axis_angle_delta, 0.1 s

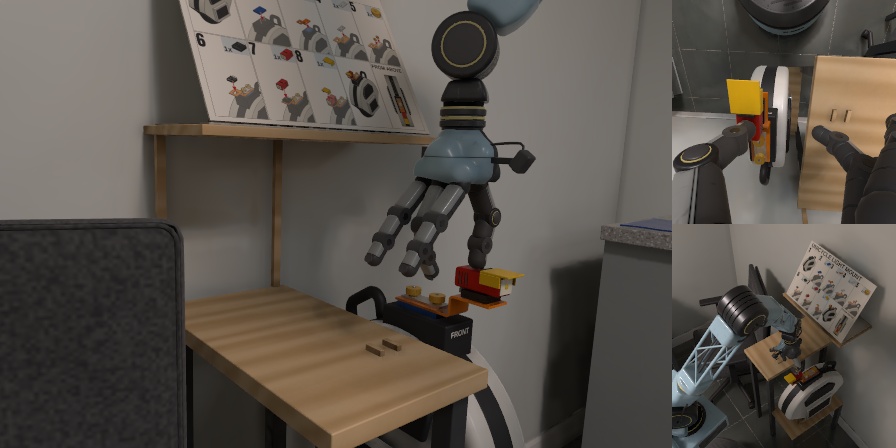R 596 -99 911, 0 -3 -100, 24 97 -3, 75, tips 0 -50 178, 30 124 157, 0 48 178, -30 125 157. Base. Camera 307 559 1059, 60 -79 -15, -79 -61 3

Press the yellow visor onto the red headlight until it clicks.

position: -0.1 0.0 1.0; rotation: 0.97 -0.22 0.07 1.9; gripper: 7.8; thumb: 0.0 -0.3 0.1; index: 0.0 0.0 0.0; middle: 0.0 0.0 0.0; ring: 0.0 0.0 0.0
base: 0.0 0.0 0.0
